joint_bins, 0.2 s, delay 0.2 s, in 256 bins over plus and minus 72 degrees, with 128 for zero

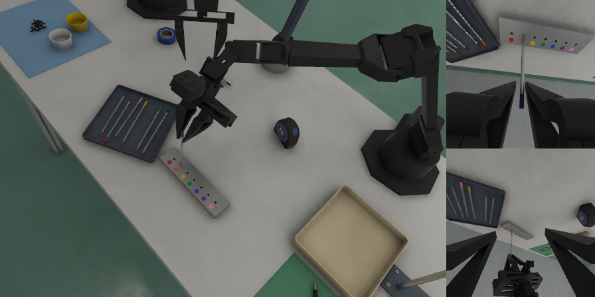R joints 63 2 106 -17 40 28, 307 -72 170, 41 40 -82, -70 71 -1, 66. L joints 55 35 62 -36 61 66, 491 44 140, 64 -1 -77, 2 100 0, 13. Camera 785 295 713, -48 -25 -84, -63 77 14

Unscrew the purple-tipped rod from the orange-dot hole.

128 128 128 128 128 128 255 121 124 137 157 111 77 49
